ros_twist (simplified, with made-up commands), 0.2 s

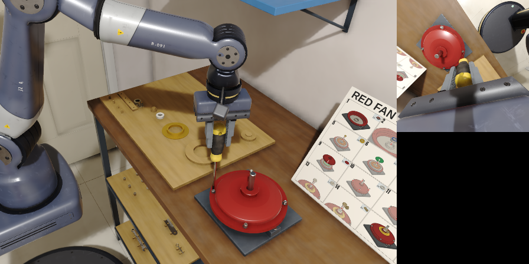R 443 -281 220, 0 1 -100, -91 41 0, 31. Base. Camera 52 -738 715, 46 63 -62, 82 -57 3

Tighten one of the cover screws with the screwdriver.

twist: {linear: {x: 0.008, y: -0.003, z: -0.001}, angular: {x: 0.01, y: -0.02, z: 2.22}}
gripper: {position: 0.022}
cmd_vel: {linear: {x: 0.000, y: 0.000}, angular: {z: 0.00}}
